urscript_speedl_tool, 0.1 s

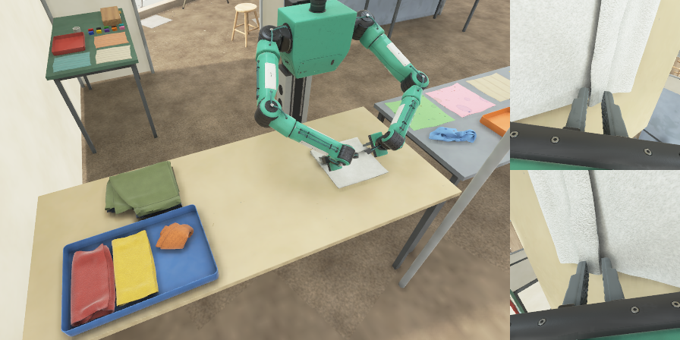R 314 1059 1091, -24 75 62, 26 66 -70, 18. L 547 1058 1180, -23 75 62, -26 -66 71, 18. Base. Camera 1870, -1 72 70, 100 2 0

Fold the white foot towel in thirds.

speedl(in_tool([0.000, 0.056, -0.049, -0.29, 0.01, -0.01]), a=5) # right
rq_move(214) # right
speedl(in_tool([-0.002, -0.058, -0.057, 0.30, -0.02, -0.01]), a=5) # left
rq_move(213) # left
set_base([0.000, 0.000, 0.00])
